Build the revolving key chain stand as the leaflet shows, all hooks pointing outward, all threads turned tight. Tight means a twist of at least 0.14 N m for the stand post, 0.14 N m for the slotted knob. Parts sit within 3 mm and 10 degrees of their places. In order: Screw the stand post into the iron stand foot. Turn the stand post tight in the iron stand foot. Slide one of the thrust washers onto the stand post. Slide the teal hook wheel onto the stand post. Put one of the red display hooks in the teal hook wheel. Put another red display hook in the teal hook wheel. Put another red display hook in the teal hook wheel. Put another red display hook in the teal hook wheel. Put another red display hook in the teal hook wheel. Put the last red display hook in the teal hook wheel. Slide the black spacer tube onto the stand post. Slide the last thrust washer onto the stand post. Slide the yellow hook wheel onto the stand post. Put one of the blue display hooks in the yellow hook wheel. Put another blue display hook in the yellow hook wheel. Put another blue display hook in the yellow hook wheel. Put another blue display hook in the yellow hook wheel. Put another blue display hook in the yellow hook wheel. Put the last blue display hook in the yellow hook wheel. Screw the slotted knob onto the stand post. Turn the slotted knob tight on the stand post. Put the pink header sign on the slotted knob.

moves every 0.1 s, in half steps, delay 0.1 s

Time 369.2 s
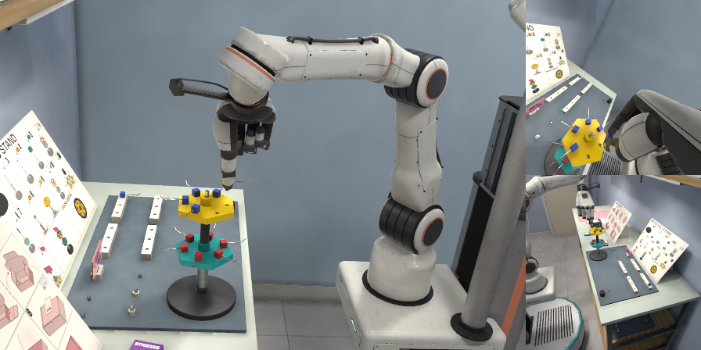C523 R495604494500600505495495600000t521551677i523580678m509564590r486560580l469559572e583555522

R504518500
hold
hold
hold
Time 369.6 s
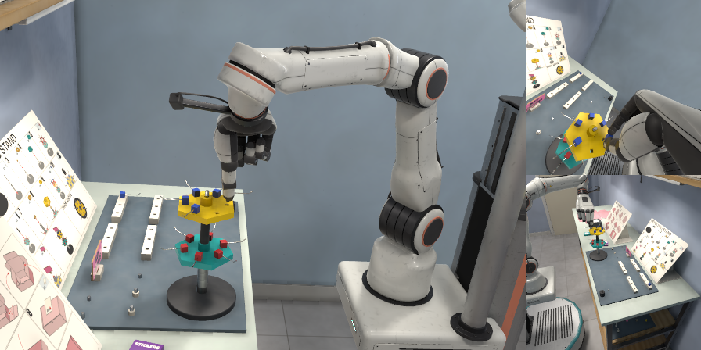C523 R496608493501600504495496600000t521551677i523580678m509564590r486560580l469559572e583555522

hold
hold
R500500504
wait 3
R502504504500498502500
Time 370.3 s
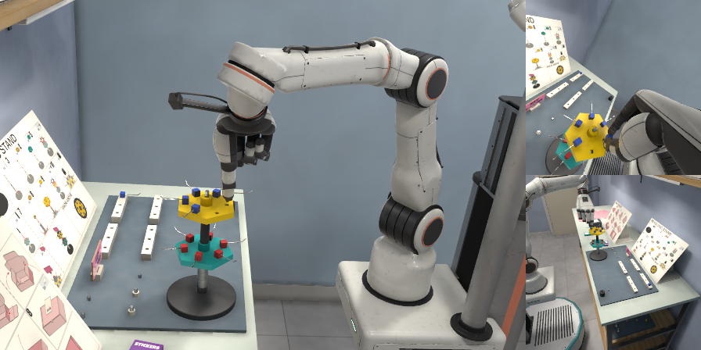C523 R495608493501600504495496600000t521551677i523580678m509564590r486560580l469559572e583555522

R500510504500496502500
R502512504500496500500
R502512502t502512497r500501499
R502512502
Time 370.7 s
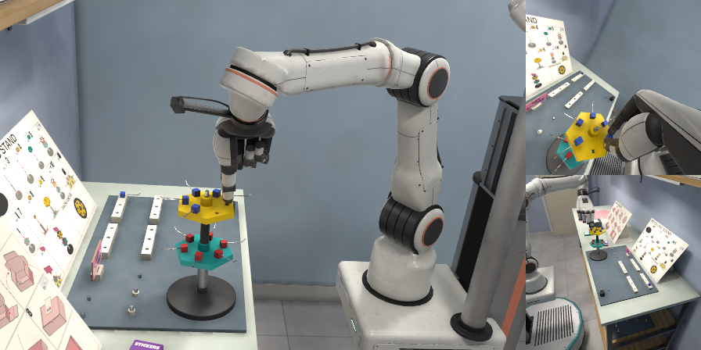C523 R495610494500600504493496600000t521551677i523580678m509564590r486560580l469559572e584554523

R502510502
R500504506500490500500
R499500512500476500500
R499498516498462500500
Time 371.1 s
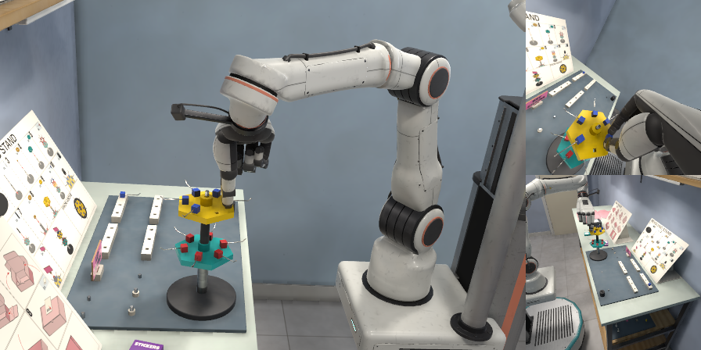C523 R495612494500600504490496599000t521551677i523580678m509564590r486561579l469559572e584554523

R497498520498454502500
R495498520498450502500
R493496518500448502500
R491496517500446502500
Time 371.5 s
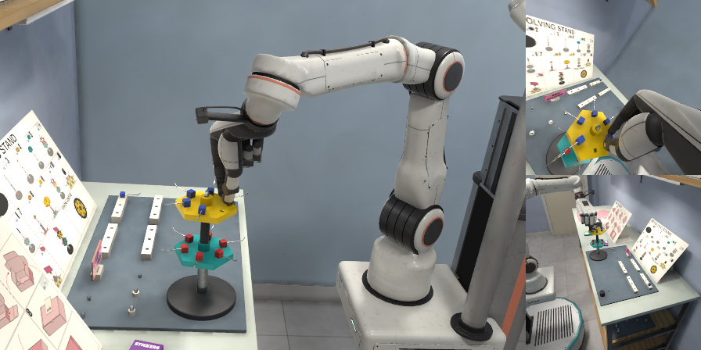C523 R494613497500600503459497591000t521551677i523580678m509564590r486561579l469559572e594552531

R489498517498446502500
R487498517498448502500
R487496515498450504500
R489496511500458504500
